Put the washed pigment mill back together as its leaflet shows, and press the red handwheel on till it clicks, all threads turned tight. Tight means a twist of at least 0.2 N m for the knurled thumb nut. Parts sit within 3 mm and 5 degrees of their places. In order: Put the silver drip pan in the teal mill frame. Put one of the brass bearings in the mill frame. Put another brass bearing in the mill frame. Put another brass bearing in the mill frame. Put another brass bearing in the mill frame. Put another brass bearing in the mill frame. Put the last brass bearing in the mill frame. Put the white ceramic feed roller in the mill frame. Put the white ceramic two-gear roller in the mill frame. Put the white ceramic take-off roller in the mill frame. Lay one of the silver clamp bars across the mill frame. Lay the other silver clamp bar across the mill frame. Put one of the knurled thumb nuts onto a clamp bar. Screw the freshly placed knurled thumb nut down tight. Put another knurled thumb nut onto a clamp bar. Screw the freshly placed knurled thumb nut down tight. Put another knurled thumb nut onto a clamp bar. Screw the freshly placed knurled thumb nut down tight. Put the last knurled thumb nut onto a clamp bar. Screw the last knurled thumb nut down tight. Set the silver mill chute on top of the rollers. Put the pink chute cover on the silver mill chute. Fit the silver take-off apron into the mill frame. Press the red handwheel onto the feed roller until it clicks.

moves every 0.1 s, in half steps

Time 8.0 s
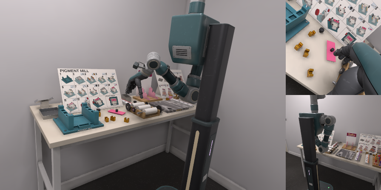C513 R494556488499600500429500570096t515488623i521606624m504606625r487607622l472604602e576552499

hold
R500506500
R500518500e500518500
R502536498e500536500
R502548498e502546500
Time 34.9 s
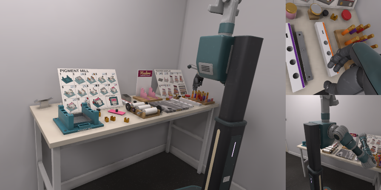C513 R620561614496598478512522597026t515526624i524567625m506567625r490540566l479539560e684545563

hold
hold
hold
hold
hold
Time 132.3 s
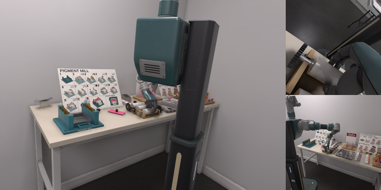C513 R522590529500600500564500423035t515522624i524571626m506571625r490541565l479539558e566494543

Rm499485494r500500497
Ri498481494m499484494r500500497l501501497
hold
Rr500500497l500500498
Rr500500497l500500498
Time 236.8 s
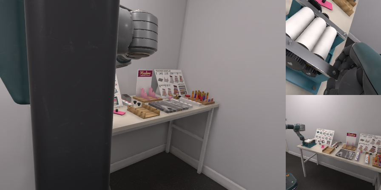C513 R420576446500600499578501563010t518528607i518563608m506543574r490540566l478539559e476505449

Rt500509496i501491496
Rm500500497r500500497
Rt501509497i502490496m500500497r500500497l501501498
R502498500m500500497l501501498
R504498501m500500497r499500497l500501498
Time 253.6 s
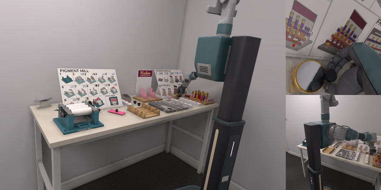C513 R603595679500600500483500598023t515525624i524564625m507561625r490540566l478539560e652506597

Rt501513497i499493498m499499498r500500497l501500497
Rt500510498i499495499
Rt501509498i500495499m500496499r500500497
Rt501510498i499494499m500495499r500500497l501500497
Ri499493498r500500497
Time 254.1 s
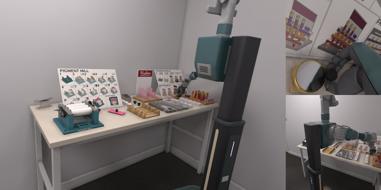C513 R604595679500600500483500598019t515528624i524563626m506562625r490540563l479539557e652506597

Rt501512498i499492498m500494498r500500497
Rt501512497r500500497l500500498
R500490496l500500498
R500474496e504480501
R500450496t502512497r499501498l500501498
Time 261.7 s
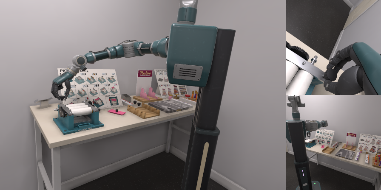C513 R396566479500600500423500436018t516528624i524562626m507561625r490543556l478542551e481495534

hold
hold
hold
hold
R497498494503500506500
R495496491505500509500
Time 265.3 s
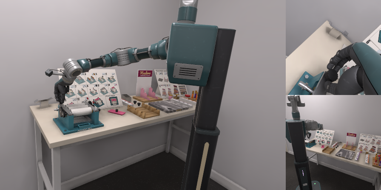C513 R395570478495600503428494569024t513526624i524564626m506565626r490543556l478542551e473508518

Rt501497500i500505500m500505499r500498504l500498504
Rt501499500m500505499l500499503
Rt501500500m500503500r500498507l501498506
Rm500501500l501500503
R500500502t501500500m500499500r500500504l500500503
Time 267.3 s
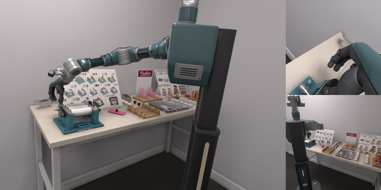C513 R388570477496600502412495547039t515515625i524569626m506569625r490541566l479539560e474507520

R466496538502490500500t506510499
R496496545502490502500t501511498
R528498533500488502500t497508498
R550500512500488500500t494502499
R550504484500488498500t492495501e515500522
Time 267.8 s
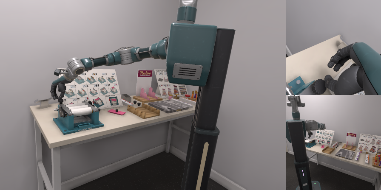C513 R391569485495600502408495539017t517537621i524569626m506569625r490541566l479539560e478506527

R537506457502488500500t494489503e502500502
R508504451502486500500t498487503e488500483
R478502456500486500500t503489503
R455498481500488500500t506494502
R446496507500490500500t508501501
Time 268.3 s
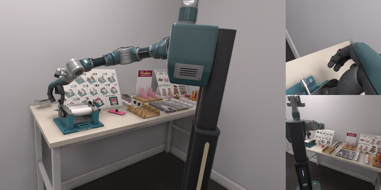C513 R390570476496600503404495529040t511514625i524569626m506569625r490541566l479539560e476506523

R461494529500490500500t506508500
R485496542502488502500t501512499
R519496538502488502500t497512498
R545500525502488500500t493507498
R554504499502488500500t490498500
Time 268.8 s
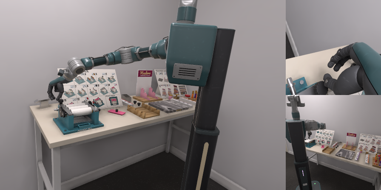C513 R388569482495600502402494519016t522538621i524569626m506569625r490541566l479539560e478505528

R549508474502488498500t490488503e512500515
R523508455500488498500t493481505e493498491
R490504449500486498500t499480504
R460500467500486500500t505488502
R447498493500488500500t509497501
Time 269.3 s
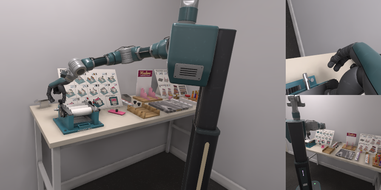C513 R390570475496600503400496509042t507512624i524569626m506569625r490541566l479539560e477505526

R456498520500490502500t509507501
R477498539502490502500t505516500
R509498543502488502500t498518499
R537500538502488500500t493514498
R553504518502488500500t490505499
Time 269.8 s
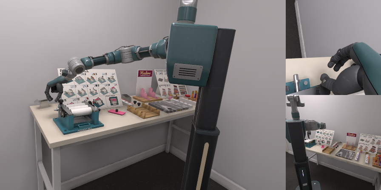C513 R387569479495600502400495498019t528535622i524569626m506569625r490541566l479539560e478504529

R552508496502488500500t487493502
R531510474502488498500t485482505e500498500
R505510463502488498500t484472508
R480508470502488498500t487465508
R462510489502488498500t491463506
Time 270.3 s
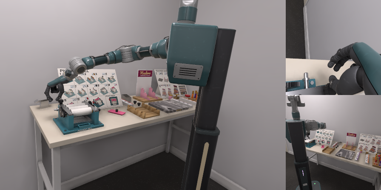C513 R389568474494600502401495487018t509536621i524569626m506569625r490541566l479539560e478503529

R464512515502488498500t496465504
R478514535502488498500t500472502
R509512543502490498500t500478501
R541510539502490500500t500481501
R558508515500488500500t503483501
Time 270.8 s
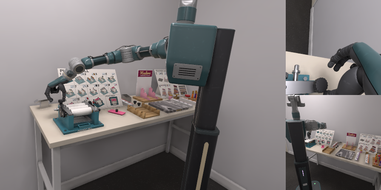C513 R389570481496600503403496477048t509506625i524569626m506569625r490541566l479539560e479503530

R551500488500488502500t505502501
R532500478500492500500t504516500
Rt503518499e500494502
R504500498t502514499
hold
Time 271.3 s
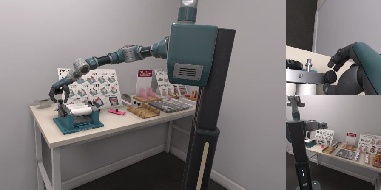C513 R394570478495600502404496472033t514521625i524569626m506569625r490541566l479539560e482502534

hold
R496498484500496500500
R486498466502492500500
R469498464502488500500
R452496474500488500500t502506499
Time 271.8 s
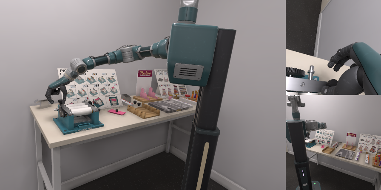C513 R391570473496600503406497467040t517514626i524569626m506569625r490541566l479539560e479503530

R453496498500488502500t500511498
R467498524500488502500t496513498
R499498540502488500500t494508498
R529500541500488500500t495503500
R549500520500488500500t497498501
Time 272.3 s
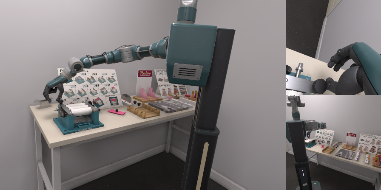C513 R387570478495600503409497458021t514533622i524569626m506569625r490541566l479539560e479503530

R554504497500488500500t499494502e522494530
R537502471502488500500t501492502
R510500454502488500500t503494501
R482500450500488500500t505498500
R461498461500488500500t507503500
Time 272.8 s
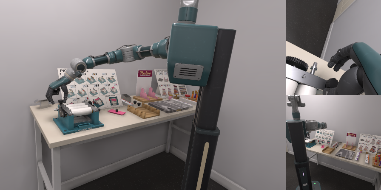C513 R393570474496600503414498449041t511513625i524569626m506569625r490541566l479539560e480502531

R454498486500488500500t506512499
R459498511500488502500t501519498
R484498536500488502500t494518498
R518500548500488500500t492509498
R543500537500488500500t494502500
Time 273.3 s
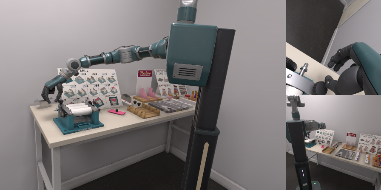C513 R387570477495600502421497439016t516538621i524569626m506569625r490541566l479539560e478504528

R556504515502488500500t495494502
R550508500t499486504
R542510497t504484506i500498499m500499500
R532512498500498496500t508487507i500494499m500495500
Ri500495500
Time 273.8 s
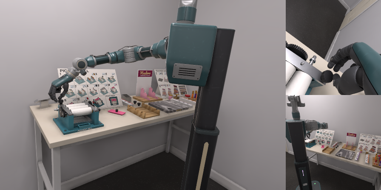C513 R394568478493600502424496435003t504548617i524565625m506567625r490541566l479539560e483503535

Rt511489507m500495500
Rt511489507i500496500m500495500
Rt511490507i500495500m500495500
Rt511491506i500499500m500495500
Rt511492506m500495500
Rt511493505m500497499
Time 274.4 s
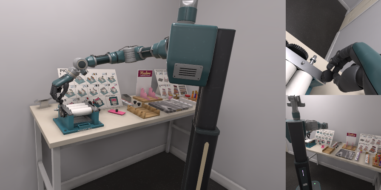C513 R394568478493600502424496435000t504550620i524564626m506560626r490541566l479539560e483503535

Ri500497499m500498499
Rt512503499i499490497m500492496r500500499l500500498
Rt514515493i497484495m499485493r500500497l500500497
R513520492501502496500t515522487i496480492m499482490l501500497
R515520492500520496500t515522488r500500497l501500497
R515518492500546496500m498483491r500500497e508524501
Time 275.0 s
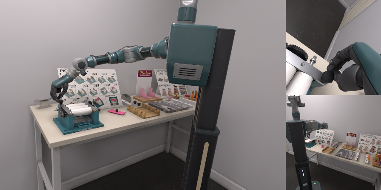C513 R394569477493600502421496439000t505556616i522557624m509559625r490540563l479539556e483503535

R516516496498564498500t513515492i498486494l500500498e514550498
R512514501498578498500r500500497l500500498e511560489
R509512505496588500500l500500498
R503510506498592502500t511509496i500492497m500478489r500500497l500501498
R503508508498590502500l500501498
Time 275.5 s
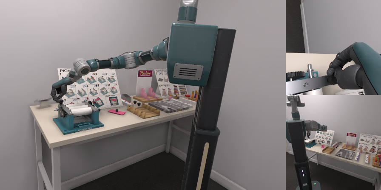C513 R395570476495600502400495494000t509562613i521550621m506563627r491540559l479539553e483514531

R505506507498584502500r499501498
R503506508498578502500t506508495m493476488l500501499e471518447
R505506507498574500500i498495498
R507506507500568500500r500501499l500501499
R511504507500544498500l500501499
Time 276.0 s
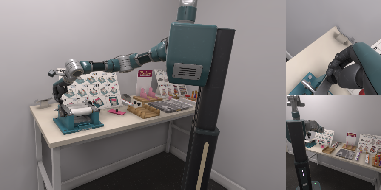C513 R393570477494600502422494563000t513564613i522549621m502562627r490541557l478541551e477518518

R515504504502520498500i499494497r500502499
hold
Rt505507496
Ri498495498
Rt504502499i499497499m503480490l500500501
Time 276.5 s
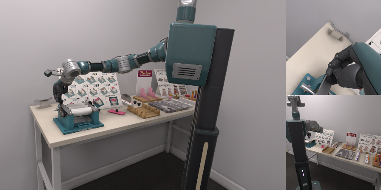C513 R393570477494600503427494568000t514565613i523549621m502561627r490543556l478542551e476519516

R514504500t502485507i501506502m503490494r500498503l500500503
Rt501466511i502516503m503502497r500499505l501498507
Rt500461511i502520503m502508498r500498506l501498504
Rt500458511i502522504m501507498l500499503
Rt499455511i501512502m502506500r500500502l500500502
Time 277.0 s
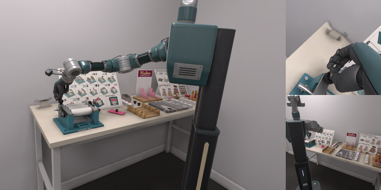C513 R394569479494600503428493569000t519553616i525568625m505568625r490541562l478540556e476518517

Rt496453509i499503501m502502501r500500502
Rt496454506i499499500m501500500r500500502
R507524491500492496500t496455504i499498500m500499500r500500502l500500501
R511526493501476494500t497457503i499498500r500500502
R511530495503464494500
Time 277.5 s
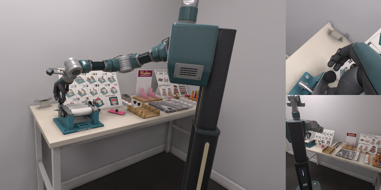C513 R395570477496600502423495564049t515506625i524570626m506570625r490541565l478540558e477519518

R502502502502462500500t500510501l501500501
R506496499502462500500t500525501e514486533
R506496499502462500500t500525500l501499501
R502500500502460500500t501516499
R502502498500460498500
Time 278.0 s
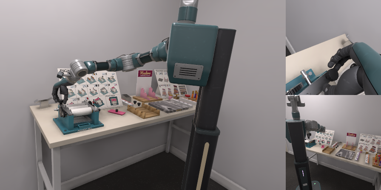C513 R395571478495600503406494534032t515522625i524569626m506570625r490541566l479539560e481517526

R502500500500462498500t500502500
R502498500502462500500
R504498498502470500500
R504498498500484500500
hold
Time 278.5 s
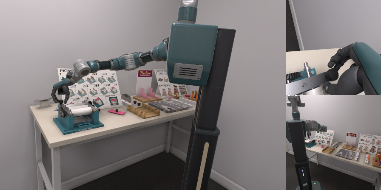C513 R396571478495600503400495506030t515524625i524569626m506570625r490541566l479539560e484515531

hold
Rt500505500i500494500m500495500
hold
Rt500505500i500494500m500495500
Rt500505500i500494500m500500499
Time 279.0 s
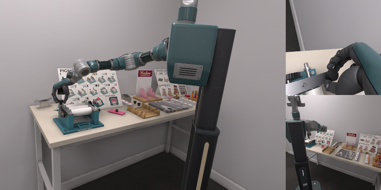C513 R395571478495600502400495506021t515529625i524564626m506566626r490541566l479539560e484515531

Rt500505500i500499500
Rt501512496i499493497m500493497r500500499l500500499
Rt502522492i498488496m499487496r500500497l500500497
Rt503524490i498486495m499486495l501500497
R500498498500512500500m499486496r500500497
R500498498500536502500t502524491m500486495r500500497l501501497e485504480
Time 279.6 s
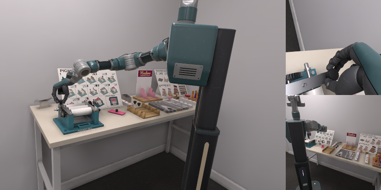C513 R395571478495600502401495509016t515532624i524561625m506565625r490540563l479539557e484515530

R500498498498556502500t503526490i497487496
R500498500498566502500t505529488i497487495m499484493r500500497
R502498500498570502500t507533485i497486494m499482492r500500497l500500498
R502498500498568502500t509535484i497486494m499481491l500500498
R504496500498552502500r500501497l500500498e476504457
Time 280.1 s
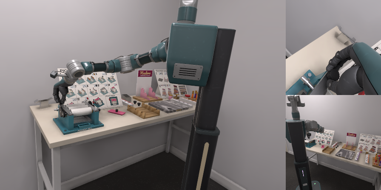C513 R395571477495600502417494555015t510532624i524558625m507566625r490540559l479540553e478519519

R504496501500528500500t512534485m497479491l500501498
hold
Rt514534484m497478490r499501499
R504496501500500500500
R504496501500514500500t515534484i496486494r499501499l500501500
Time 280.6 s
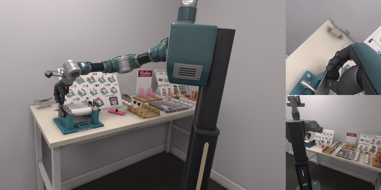C513 R395571477495600503428495569015t510533623i525558625m507566625r490542556l479541551e476519516

R504496501498538502500
R504496501498542502500
R504496501500526500500
Rt516534484r500501500
hold
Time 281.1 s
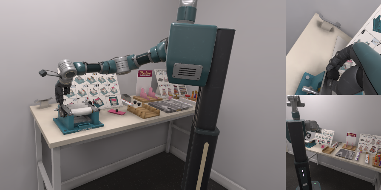C513 R394571477495600503445495583015t510533623i524559625m507566625r490542556l478542551e474520511

Rt517534484
R506496501500514500500
R504496501498538500500t518534483i496485494
R504496501498544500500
R506496501500528500500
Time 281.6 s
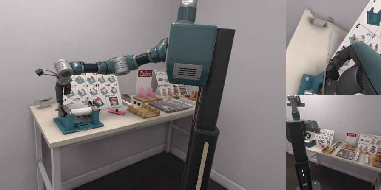C513 R394571477495600502458496591015t512533624i524559625m507566626r490543556l478542551e472521505

Rt508532485i497483493m498475489
Rt492514494m498482493
hold
Rt491507497i498487495m496490495
Rt489492503i499498498m499500498r500499504l501499503
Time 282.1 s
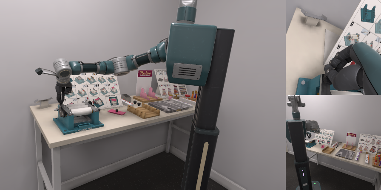C513 R394570480495600503467495594000t531554616i523557625m506556623r490543556l478542551e472521505

Rt486475507i500510500m500511501r501496506l501497505
Rt486468508i501514501m500515502r500498505l500498504
Rt484462509i501512501m500514502
Rt484457509m500507501r500500502l500500502
Rt481453508r500499503
